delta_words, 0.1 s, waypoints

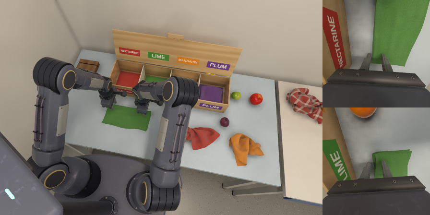R -88 974 447, -1 100 1, -19 1 -98, 30. L -268 975 482, 0 100 1, -20 1 -98, 30. Base. Camera 1003, 0 90 43, 100 0 0

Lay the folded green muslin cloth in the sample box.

R left 1 up 39 near 1 tipright 1 L up 39 away 1 tipaway 0
